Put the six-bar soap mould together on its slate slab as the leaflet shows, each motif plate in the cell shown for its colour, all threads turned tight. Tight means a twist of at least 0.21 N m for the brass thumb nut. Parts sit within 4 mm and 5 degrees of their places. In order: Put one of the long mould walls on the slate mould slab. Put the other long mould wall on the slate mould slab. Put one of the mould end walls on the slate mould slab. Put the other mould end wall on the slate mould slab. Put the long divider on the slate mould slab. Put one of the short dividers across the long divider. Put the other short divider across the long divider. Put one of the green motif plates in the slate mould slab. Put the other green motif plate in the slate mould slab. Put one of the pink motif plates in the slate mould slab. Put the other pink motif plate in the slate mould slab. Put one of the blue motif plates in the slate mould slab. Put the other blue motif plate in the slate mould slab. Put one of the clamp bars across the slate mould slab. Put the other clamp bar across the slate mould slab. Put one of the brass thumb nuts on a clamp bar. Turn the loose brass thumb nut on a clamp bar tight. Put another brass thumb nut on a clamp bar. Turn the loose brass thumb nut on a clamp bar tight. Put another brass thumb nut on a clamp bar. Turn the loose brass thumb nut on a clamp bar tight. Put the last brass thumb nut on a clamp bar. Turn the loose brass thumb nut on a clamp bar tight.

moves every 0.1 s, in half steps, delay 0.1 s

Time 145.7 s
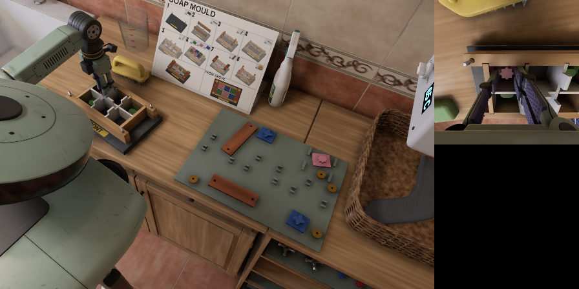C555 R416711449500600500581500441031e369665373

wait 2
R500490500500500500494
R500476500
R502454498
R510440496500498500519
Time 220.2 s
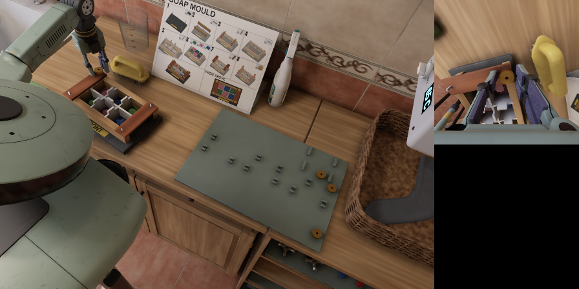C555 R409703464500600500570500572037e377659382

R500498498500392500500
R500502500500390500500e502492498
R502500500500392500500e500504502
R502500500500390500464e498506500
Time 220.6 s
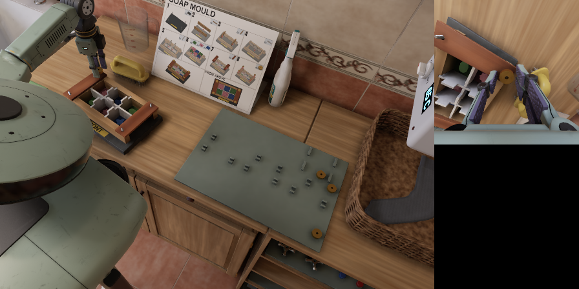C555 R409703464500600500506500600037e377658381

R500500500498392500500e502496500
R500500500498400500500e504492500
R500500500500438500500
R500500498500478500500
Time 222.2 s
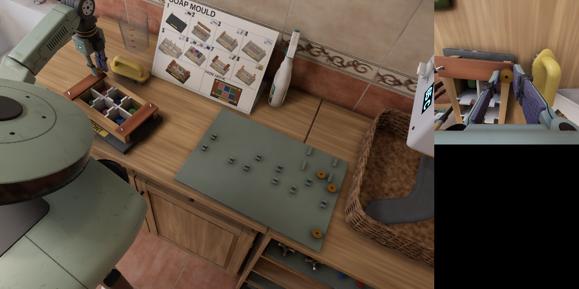C555 R410703464500600500559500581025e376666384

R498500502500608500500
R498500504502608500500
R498500504500608500500e500500498
R498500504500610500500e502490496
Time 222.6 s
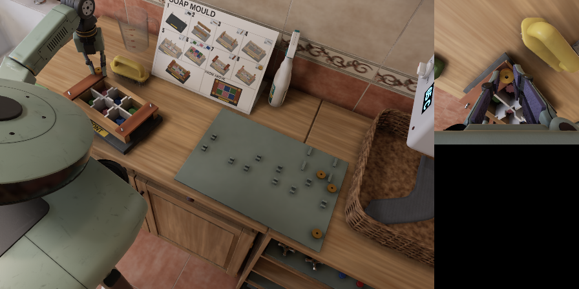C555 R409703464500600500599500512025e376667384

R498500504502610500500
R500500504502610500500
R500500504500608500500e502494500
R500500504500608500500
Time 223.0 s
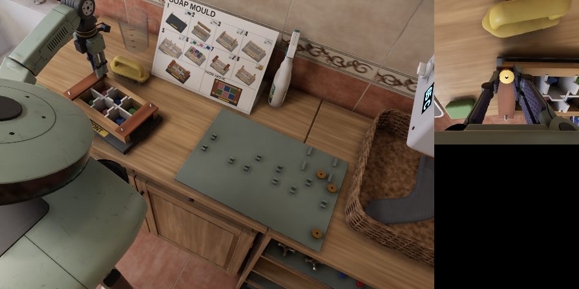C555 R409703464500600500576500436025e375667384

R502500504500612498500
R502500504500612498500e500506502
R502500504500610498500e502488494
R502500502500608500500
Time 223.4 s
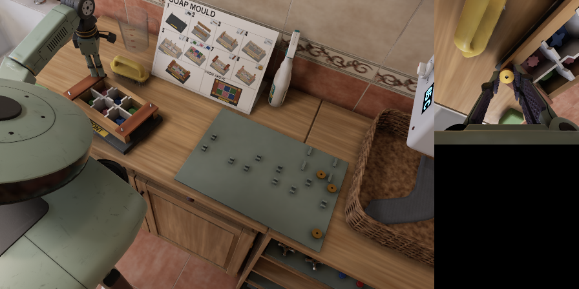C555 R409703464500600500504500400025e375667384

R502500502500610500500
R504500502500608498500e502494500
R504500502500608500500
R502500500500608500500e500504502
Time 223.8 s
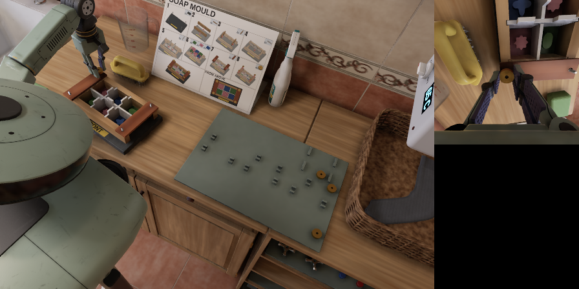C555 R409703464500600500430500429025e376666384

R502500500500612498500
R502500500500610500500
R502500500500602500512
R502500500500560498500
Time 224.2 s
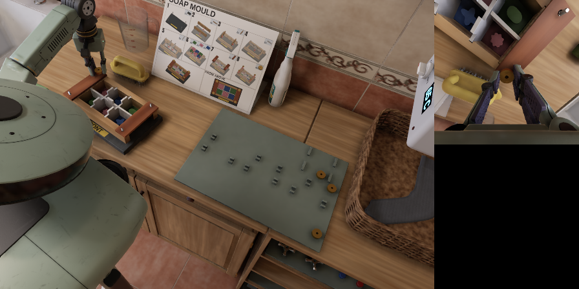C555 R410703464500600500400500503025e375668385

R500498500500512500500
R500500500500456500500
R500500500500412500500
R500500500500394500500
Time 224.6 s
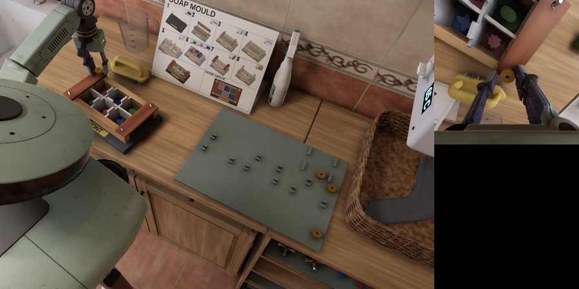C555 R410703464500600500400500497037e375669385

R500500500500392500500
R500500500500390500500
R500500500500390500500
R500500502500390500500e506474492
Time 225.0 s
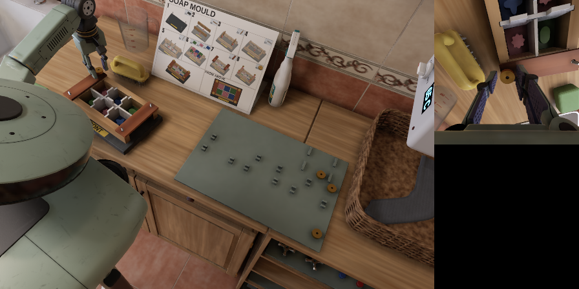C555 R410703464500600500435500424037e376665384

R498500502500392500500
R498498500500390500500
R500500500500392500500
R500500500500390500500e502490496
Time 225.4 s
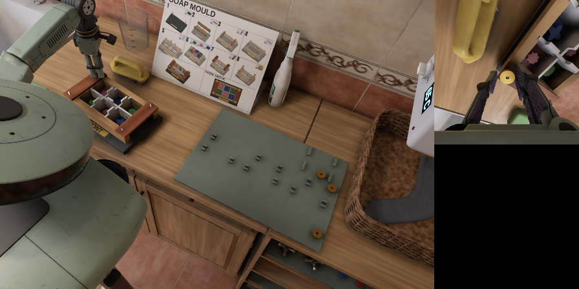C555 R410703464500600500511500401037e377660382

R500500500502392500500e498500498
R498500500502392500500
R498500500500390500500e498506500
R500500500500390500500
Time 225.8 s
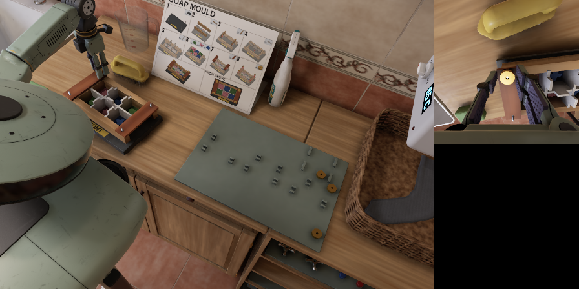C555 R409703464500600500580500441037e377658381

R500500500500394500500e502494498
R500498498500392500500e498504500
R498500498500392500500
R500502500500392500500e500498498
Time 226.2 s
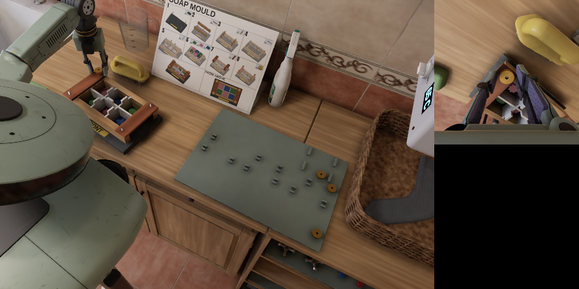C555 R409703464500600500598500518037e377659382

R500500498500390500500e496508502
R500500498500392500500
R500500500500392500500e502494498
R502500500500388500500e500504502
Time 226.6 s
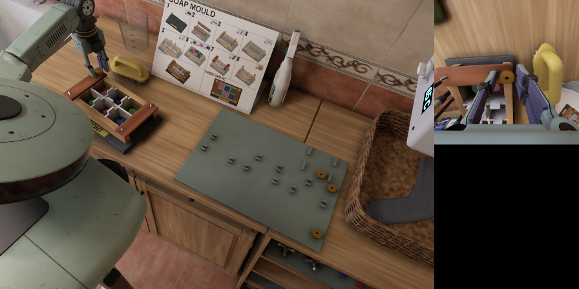C555 R409703464500600500554500584037e377659381

R502500500500390500500
R500500500500390500500e500502500
R500498498500390500463e498508502
R500500500500390500500
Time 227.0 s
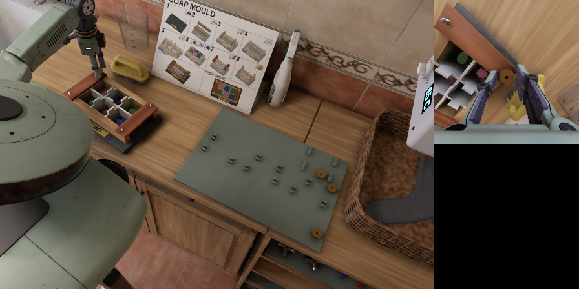C555 R409703464500600500475500597037e377658381

R502500500500398500500e502494498
R500500500500438500500
R500500500500476500500
hold
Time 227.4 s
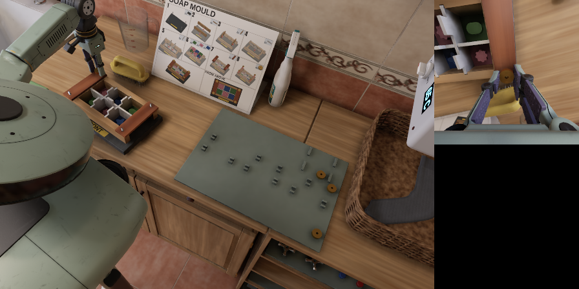C555 R410703464500600500425500567026e377658381

hold
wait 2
R500500500500546500500
R500500500500592500500
R500500500500610500500
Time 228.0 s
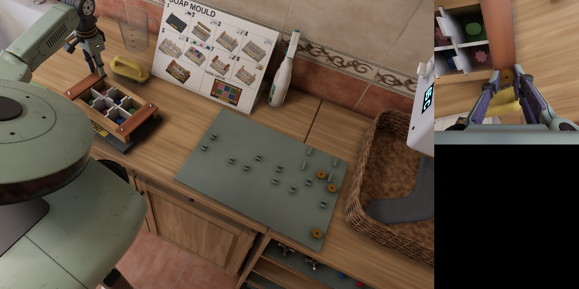C555 R410703464500600500434500575025e377659381

R500500500500610500500
R498500500500610500500
R498500500500612500500
R498500500500610500500
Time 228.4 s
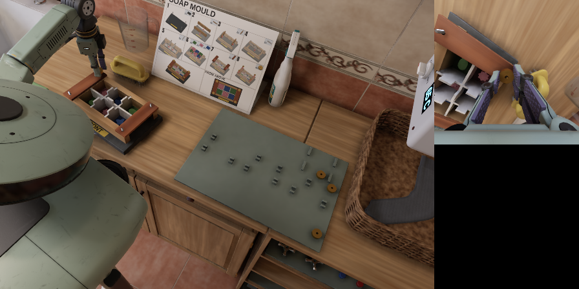C555 R410703464500600500510500599025e376663383

R498500502500610500500e498510504
R498500502500610500500e502498504
R498500502500608500500
R498500502500610500500
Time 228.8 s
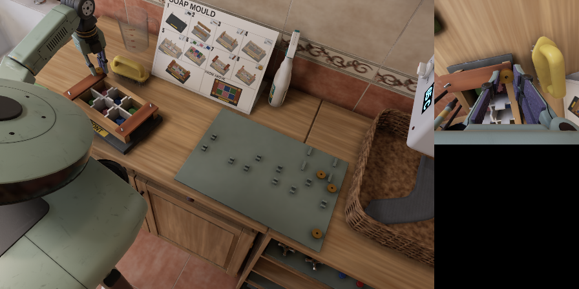C555 R410703464500600500580500560025e376666384

R498500504500608500500e502494500
R498500504500610500500
R498500504500612500500
R500500504500610500500e500504500
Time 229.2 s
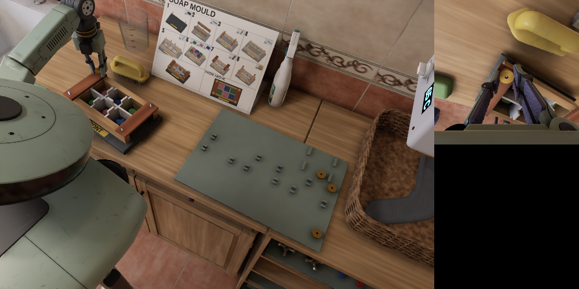C555 R409703464500600500598500482025e376666384

R500500504502610500500e502488496
R500500504502610500500
R500500504502610500500
R502500504502610500500e500498500
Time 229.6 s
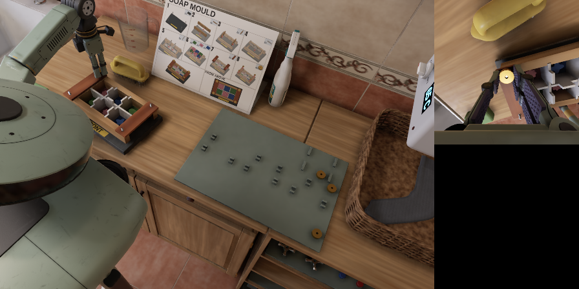C555 R409703464500600500553500415025e376666384

R502500504500608498500e502488496
R502500504500610498500
R502500502500610500500e500506502
R502500502500612500500e502492496
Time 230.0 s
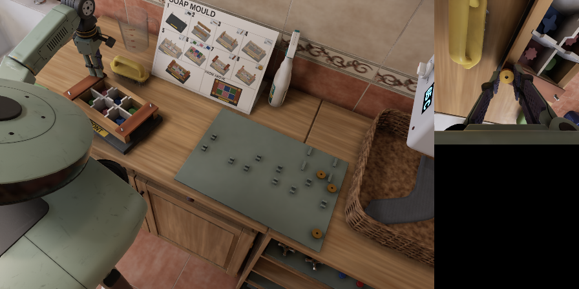C555 R409704464500600500474500403025e376666384

R502500502500612498500
R502500502500610498500
R502500500500612498500
R502500500500610500500e500496498
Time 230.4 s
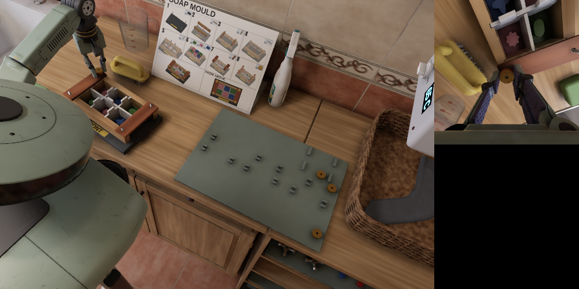C555 R409704464500600500411500454025e376667384

R502500500500602500512e502484496
R502500500500562498500
R500500500500512498500
R500500500500456500500
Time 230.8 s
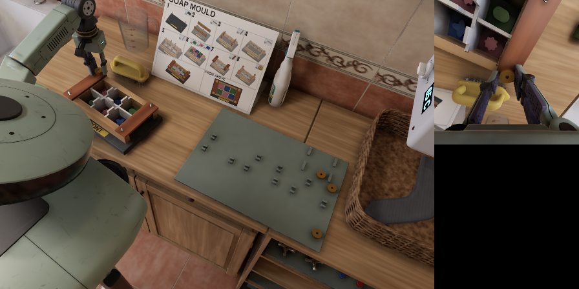C555 R410704464500600500402500518030e376666384

R500500500500412500500
R500500500500392500500
R498500502500392500500
R500500502500390500500e506472490
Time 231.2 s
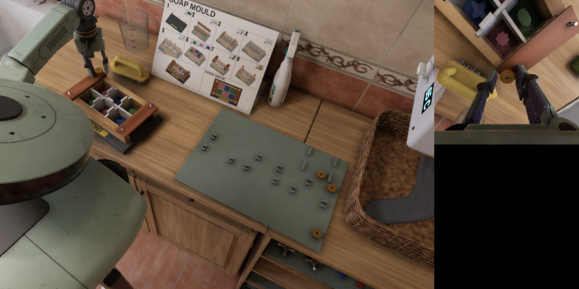C555 R410704464500600500405500468037e376664383

R500500500500390500500
R500498500500390500500
R500500500500390500500e502496500
R500500500500390500500e500502502
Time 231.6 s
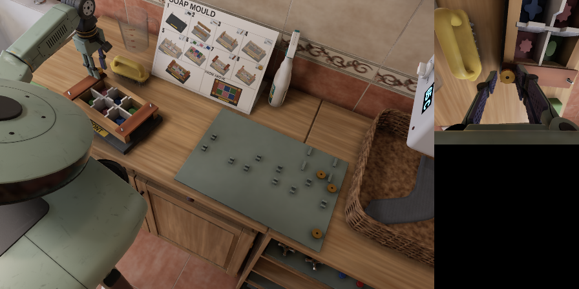C555 R410704464500600500460500409037e377658382

R500500500500392500500e500498500
R498500500500390500500e498506502
R498500500500390500500
R500500500500390500500e502494498
